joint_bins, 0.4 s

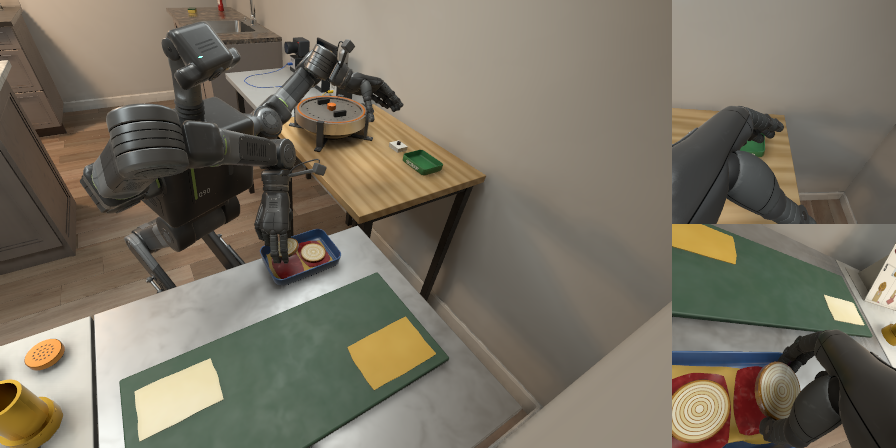R joints 138 4 -109 116 -77 94 -20, 384 -23 68, 7 5 -100, 55 -84 0, 61, tips 15 10 124, 24 86 125, 6 86 125, -10 40 63, -21 39 57. L joints 50 110 5 138 74 -94 130, 373 413 280, 74 -7 -67, -19 -98 -11, 96, tips 15 12 123, 21 -106 124, 4 -106 125, -13 -107 122, -28 -104 102. Torso joints 183. Base. Camera 800 -429 643, -42 63 -65, 80 60 6

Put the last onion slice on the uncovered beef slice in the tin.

124 125 124 127 125 126 132 123 128 128 128 128 128 128 128 128 128 128 128 128 128 128 128 128 128 128 128 128 128 128 255 128 128 128 128 128 128 128 128 128 128 128 128 128 128 128 128 128 128 128
